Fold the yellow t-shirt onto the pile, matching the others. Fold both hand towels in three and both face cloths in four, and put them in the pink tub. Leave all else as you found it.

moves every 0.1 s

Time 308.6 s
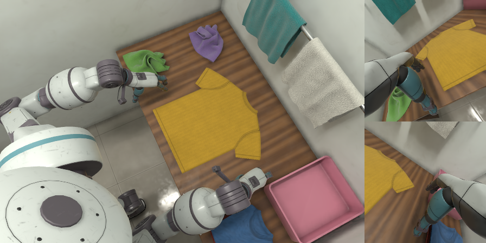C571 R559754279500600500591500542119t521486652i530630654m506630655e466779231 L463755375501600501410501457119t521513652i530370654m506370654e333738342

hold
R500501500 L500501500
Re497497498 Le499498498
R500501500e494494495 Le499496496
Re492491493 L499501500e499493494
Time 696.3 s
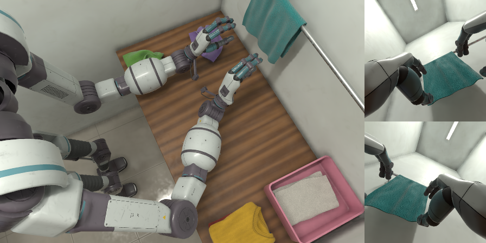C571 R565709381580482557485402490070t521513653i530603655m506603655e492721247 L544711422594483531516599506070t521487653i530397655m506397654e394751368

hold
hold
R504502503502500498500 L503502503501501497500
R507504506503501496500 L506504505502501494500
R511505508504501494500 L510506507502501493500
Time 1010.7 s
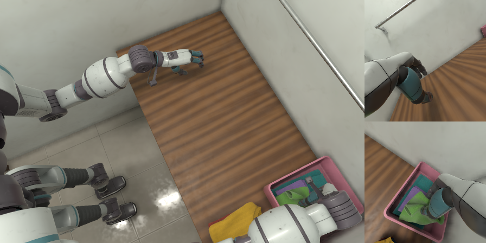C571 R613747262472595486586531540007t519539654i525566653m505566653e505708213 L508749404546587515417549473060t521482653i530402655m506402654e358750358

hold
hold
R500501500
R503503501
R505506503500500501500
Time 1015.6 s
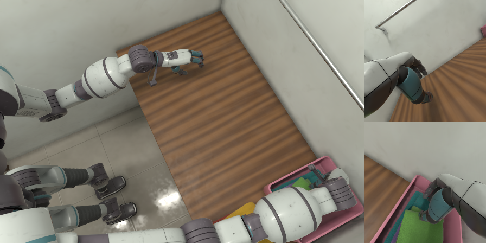C571 R634760278490599495590511542042t522527653i530590654m506589655e510701230 L508749404546587515417549473060t521482653i530402655m506402654e358750358

R504499502
hold
hold
R501489501502500496500t500498501i500502501m500503500
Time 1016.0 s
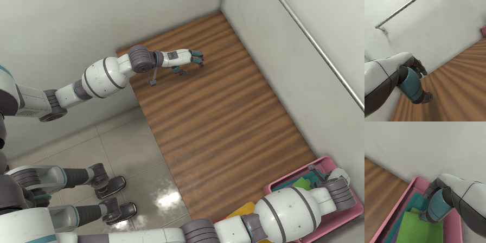C571 R635760279492600496590509542043t522526653i530590654m506589655e510701230 L508749404546587515417549473060t521482653i530402655m506402654e358750358

R501478501504500492500t500494501i500506501m500506500
R499472500504500491500t500492500i500508500m500509499
R494472500504500491500m500506500
R489472502505500491500
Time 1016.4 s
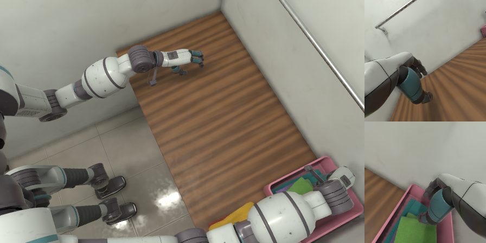C571 R634748279506600502590494542058t521519653i530598654m505598654e505708223 L508749404546587515417549473060t521482653i530402655m506402654e358750358

R484474503504500492500t500498500
R481477504504500493500
R479481505504499493500
R476485506503499494500
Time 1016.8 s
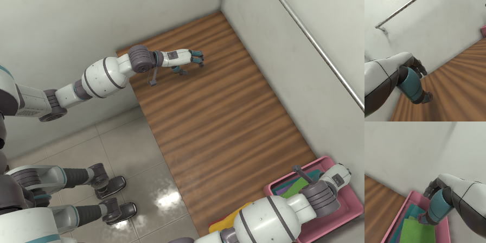C571 R626739281517598508589481542060t521517653i530598654m505598655e497717216 L508749404546587515417549473060t521482653i530402655m506402654e358750358

R474487507502500496500
R470488509502500497500
R467489510502500496500
R464490511502500496500
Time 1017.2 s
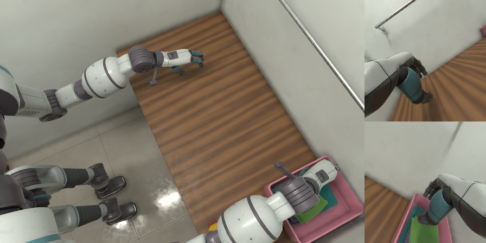C571 R614734285524597510587474541060t521517653i530598654m505598655e489725211 L508749404546587515417549473060t521482653i530402655m506402654e358750358

R463491511502500497500
R462493511502500497500
R462495512502500496500
R463498512502499497500
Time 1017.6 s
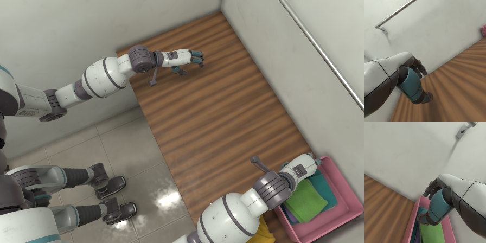C571 R598730290530595513586467540060t521517653i530598654m505598655e478733209 L508749404546587515417549473060t521482653i530402655m506402654e358750358

R465499511502499497500
R467500510502500497500
R467501510501500498500
R468501509501500498500
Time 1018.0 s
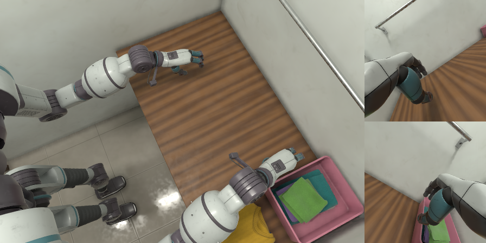C571 R586730294533593516584463539060t521517653i530598654m505598655e468739208 L508749404546587515417549473060t521482653i530402655m506402654e358750358

R469501509501500498500e479510496
R470501509501500498500
R471500509501500498500
R472501508501500498500
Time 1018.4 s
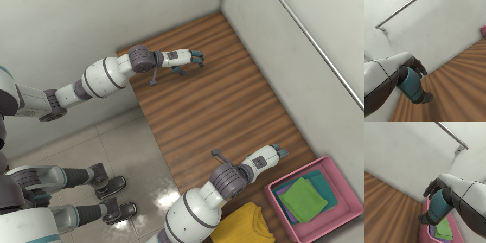C571 R573730298537591517583460538060t521517653i530598654m505598655e459744207 L508749404546587515417549473060t521482653i530402655m506402654e358750358

R472501508501500498500
R473500508501500498500
R475501508501500498500
R485501505
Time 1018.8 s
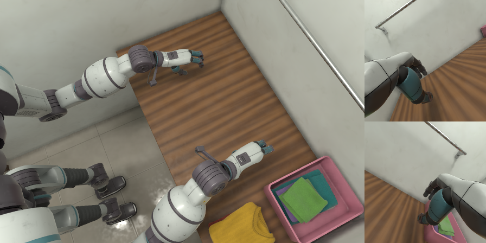C571 R561730301540590519581456538060t521517653i530598654m505598655e450747208 L508749404546587515417549473060t521482653i530402655m506402654e358750358

R495500502
R500500500
hold
hold
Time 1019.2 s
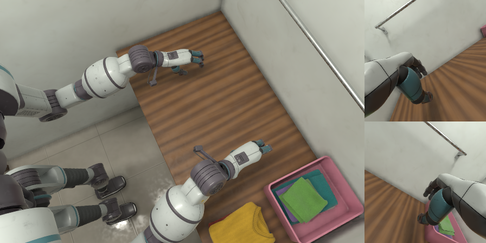C571 R561730301540590519581456538060t521517653i530598654m505598655e448748208 L508749404546587515417549473060t521482653i530402655m506402654e358750358

hold
hold
hold
R500500500
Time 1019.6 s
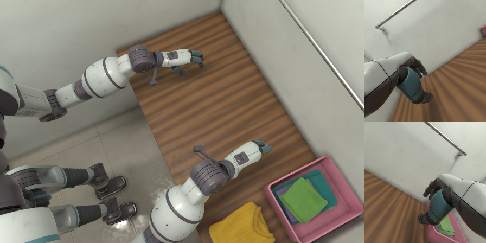C571 R560730301540590519581456538060t521517653i530598654m505598655e449748208 L508749404546587515417549473060t521482653i530402655m506402654e358750358

hold
hold
hold
hold
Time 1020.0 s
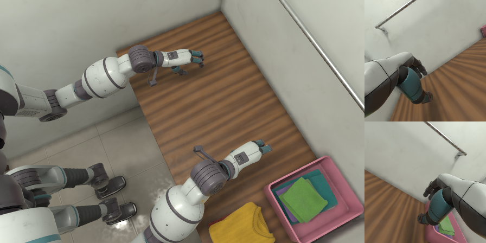C571 R560730301540590519581456538060t521517653i530598654m505598655e449748208 L508749404546587515417549473060t521482653i530402655m506402654e358750358

done
